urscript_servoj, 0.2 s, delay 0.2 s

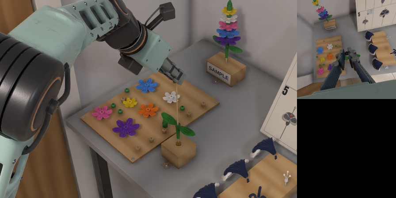R joints 66 22 76 112 123 -40 58, 591 -74 257, 56 -18 -81, -30 -95 0, 12. Torso joints 307. Base. Camera -152 -437 919, 65 38 -66, 46 -89 -6
servoj([1.1569, 0.3837, 1.3213, 1.9468, 2.1442, -0.6916, 1.0108])
rq_move(232)
set_torso([0.307])
set_base([0.000, 0.000, 0.0000])

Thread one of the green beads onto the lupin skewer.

servoj([1.1383, 0.3877, 1.2991, 1.9578, 2.1242, -0.6783, 1.0316])
rq_move(255)
